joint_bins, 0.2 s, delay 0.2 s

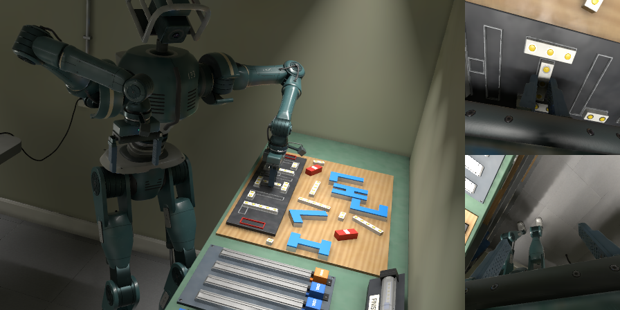R joints -30 133 38 110 -56 78 -138, 406 -265 288, 0 0 -100, 0 -100 0, 110. L joints 79 92 -107 135 -110 71 87, 260 352 42, -1 1 -100, 65 -76 -1, 17. Torso joints 450. Base. Camera 1643 -891 977, -72 55 -42, 56 82 12

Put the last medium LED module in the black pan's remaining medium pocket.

128 128 128 128 128 128 128 255 128 128 128 128 128 128 129 64 128 128 128 128
